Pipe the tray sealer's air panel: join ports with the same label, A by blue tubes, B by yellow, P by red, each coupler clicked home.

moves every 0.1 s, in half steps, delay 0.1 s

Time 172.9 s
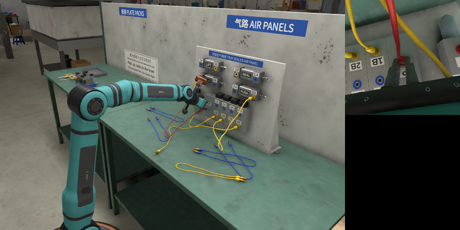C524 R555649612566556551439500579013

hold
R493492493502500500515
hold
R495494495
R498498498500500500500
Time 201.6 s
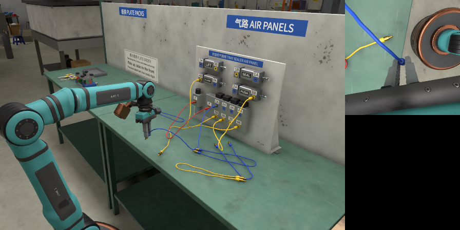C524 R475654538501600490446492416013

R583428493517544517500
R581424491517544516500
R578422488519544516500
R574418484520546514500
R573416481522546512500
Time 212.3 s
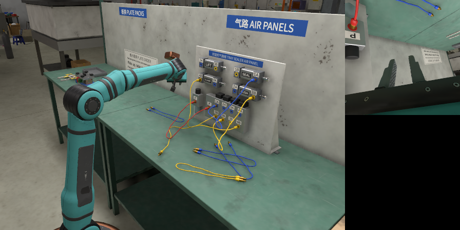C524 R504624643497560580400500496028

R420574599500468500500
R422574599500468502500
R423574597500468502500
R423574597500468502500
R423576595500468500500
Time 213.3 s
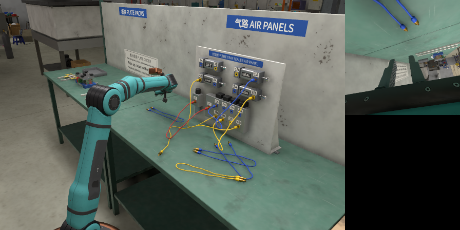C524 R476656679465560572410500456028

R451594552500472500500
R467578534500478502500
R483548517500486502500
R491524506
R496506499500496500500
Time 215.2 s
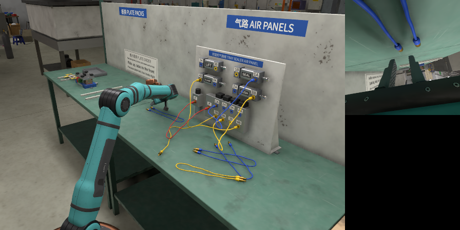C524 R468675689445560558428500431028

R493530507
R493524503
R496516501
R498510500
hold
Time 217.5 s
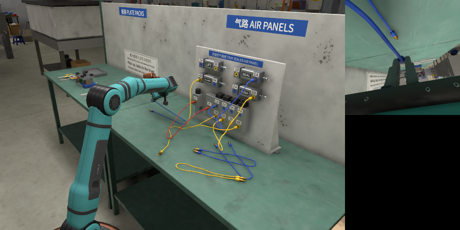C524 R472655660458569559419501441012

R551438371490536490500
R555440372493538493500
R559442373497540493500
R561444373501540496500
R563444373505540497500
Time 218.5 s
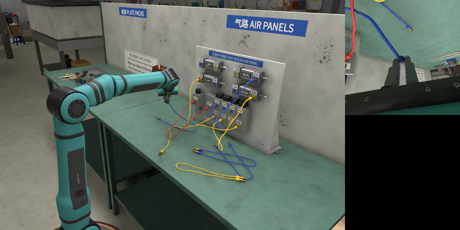C524 R497634613495570571401505488012

R588458380511538496500
R595464384511540494500
R601466387509540494500
R604470390509540494500
R608470390507538493500
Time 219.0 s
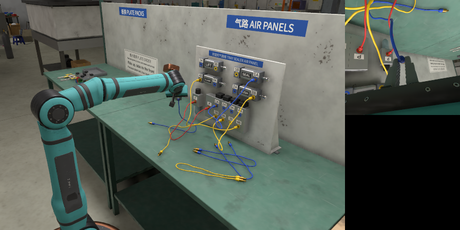C524 R515627590516564575401508515012

R610468393507538493500
R612464395505540493500
R613454399505540493500
R612448403503540493500
R615460408503540493500
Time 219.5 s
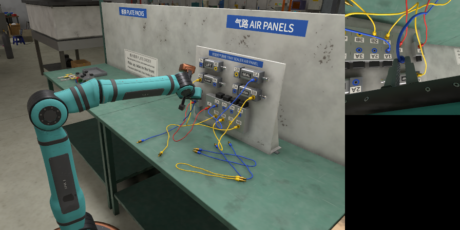C524 R537620569538559571409510540012

R616484414501540494500
R617524429501540494500
R618556449501540494500
R619570484499540494500
R617568514499540494500
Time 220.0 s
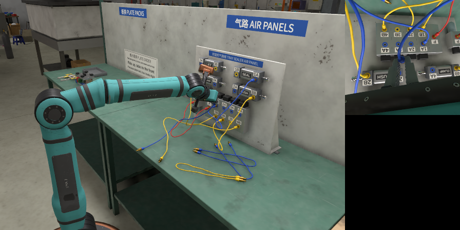C524 R561622555557557559423512563012

R603554536499536496500
R582538542499530496500
R549518532
R523506517
hold
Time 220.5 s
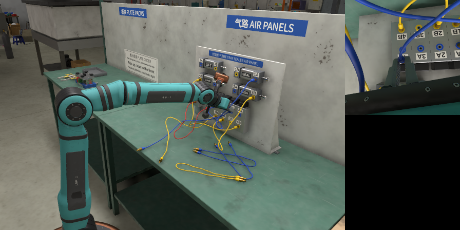C524 R578631560570556545439514578012

hold
hold
hold
hold
R498498500
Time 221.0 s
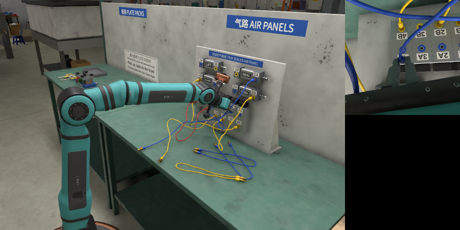C524 R579631561570556544439514578012

hold
hold
R498498498
R500506498500502500500
R506522499
R510536502
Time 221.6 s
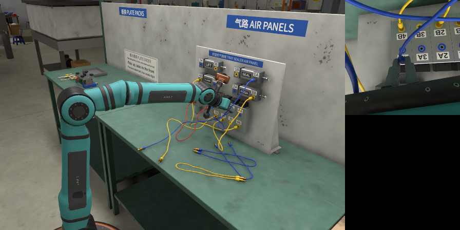C524 R579633561570556544440514579012

R513544505
R515540505
R517530507
R517518509
R517508509
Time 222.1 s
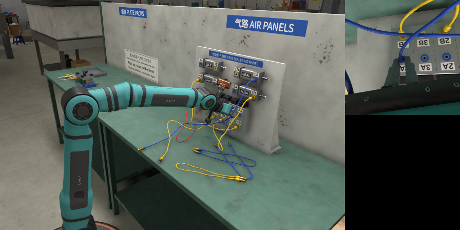C524 R582640562570556544440514579012

R515502509500500500500
R515498509
R513498509
R512498510
R511498508
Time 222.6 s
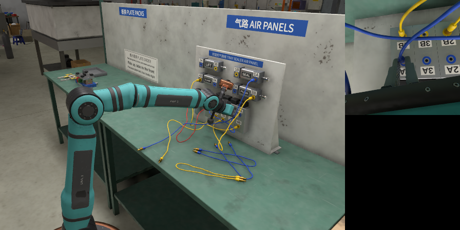C524 R585641565570556544440514579012

R511496508
R511496508
hold
hold
hold
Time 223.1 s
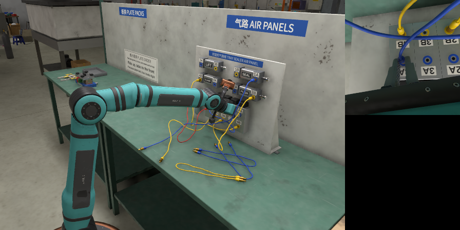C524 R587641566570557543440514579012

hold
hold
R505498505
R509498508
R516500511
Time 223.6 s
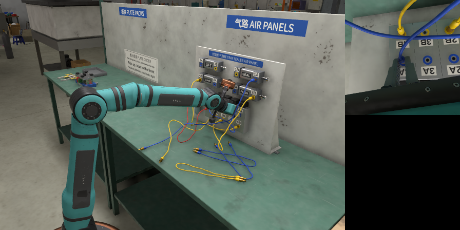C524 R587641566570557543440514579012

R520500514
R521502516
R521502516
R518504514
hold
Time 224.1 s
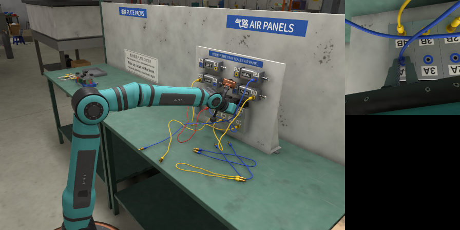C524 R588641567569558543440514579012

hold
hold
hold
hold
R506500503
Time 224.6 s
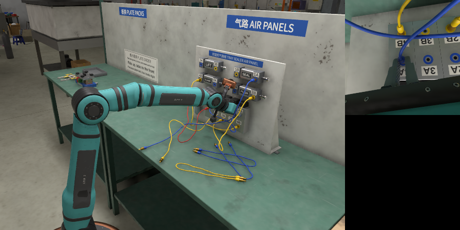C524 R588641567569558543440514579012

R496496497
R494496497
R494496497
hold
hold
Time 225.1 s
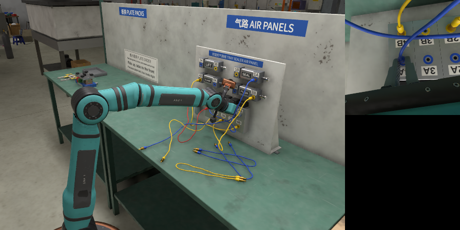C524 R588641567570556544440514579012

hold
hold
R494496497500500500516
hold
hold
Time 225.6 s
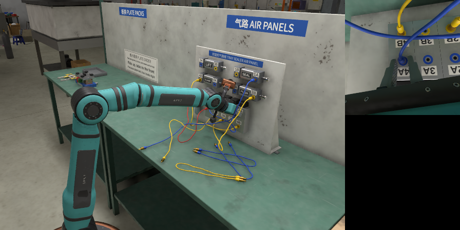C524 R588640566570556543440514579028

hold
R498496498
R489490492
R478480486
R460468476
R445458469500498500500
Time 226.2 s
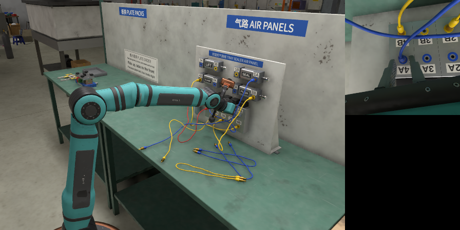C524 R585639565570556543440514579028

R433454469502490500500
R426456472502480502500
R419462476499468504500
R414466484499458504500
R408470489499452504500
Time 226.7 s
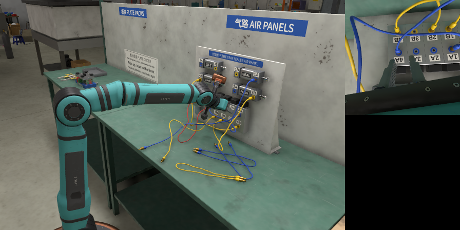C524 R571631560562557553429513569028

R406472492499448504500
R403478496499448506500
R403480498497448506500
R400484499497448506500
R400486501495448505500
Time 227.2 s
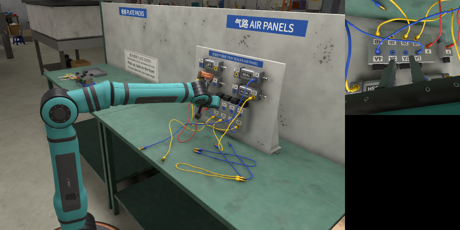C524 R552627559539560570409512541028

R398488501495448507500
R400492503493448507500
R400496503493448507500
R400496503491448504500
R398498503491448504500
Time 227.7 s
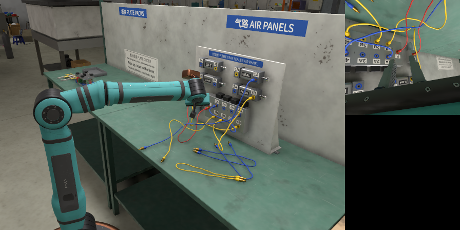C524 R530626559508564576401510503028

R398500503489448504500
R400504503487448504500
R400506503487448502500
R402508502485448501500
R400510501486448499500
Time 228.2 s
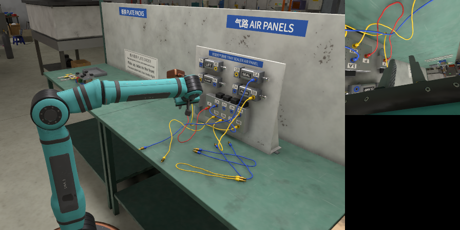C524 R512626560484569570405508471028

R402514500486450499500
R402518500486450497500
R407522499486450497500
R409528499486448497500
R413536498487448495500
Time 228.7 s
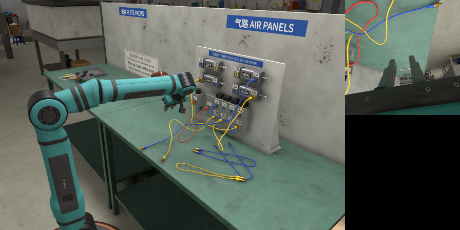C524 R493630560464576555421507439028

R415544498489448496500
R423552496491450496500
R434560496493450497500
R444570493494448499500
R452574493496448501500
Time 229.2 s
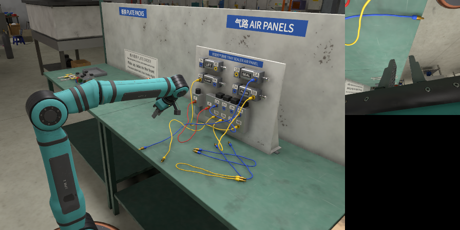C524 R479641560451580535447504415028

R459578492497448504500
R461578491499448506500
R463580489498450510500
R466580487500450512500
R468580486499452516500
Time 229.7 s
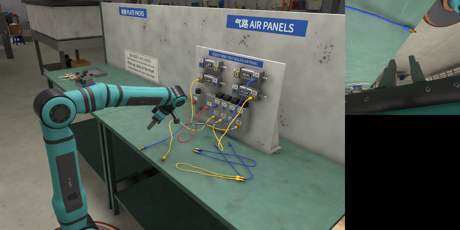C524 R471657558439578514480502402028

R471578482499454518500
R475566483499460518500
R481552484497466516500
R490530490498478510500
hold
